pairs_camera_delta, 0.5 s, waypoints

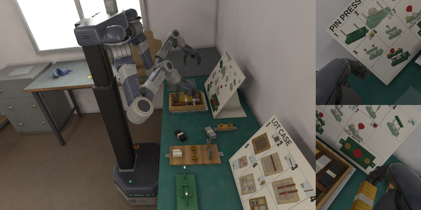R 160 -50 1152, 7 76 64, 100 -9 0, 74, tips 15 3 125, 24 92 126, 6 92 125, -10 43 56, -22 42 51. L 249 -306 1461, 16 82 55, -94 -4 34, 83, tips 15 2 124, 24 -96 126, 6 -96 125, -10 -40 66, -22 -39 60. Base. Camera 782, -12 -82 -56

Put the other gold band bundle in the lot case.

R: position x=-21 y=-64 z=+107 rotation rx=+1.8 ry=+2.0 rz=+2.3 grip=-15 thumb thumb_x=+1 thumb_y=+20 thumb_z=+0 index index_x=-1 index_y=-9 index_z=+0 middle middle_x=+0 middle_y=-10 middle_z=-1 ring ring_x=+0 ring_y=+0 ring_z=+0 little little_x=+0 little_y=+0 little_z=+0 | L: position x=+0 y=+0 z=+0 rotation rx=-0.1 ry=+0.0 rz=+0.0 grip=-1 thumb thumb_x=+0 thumb_y=-1 thumb_z=+0 middle middle_x=+0 middle_y=+0 middle_z=+0 ring ring_x=+0 ring_y=+0 ring_z=+0 little little_x=+0 little_y=+0 little_z=+0 | base forward=+0 left=+0 turn_left=+0.0
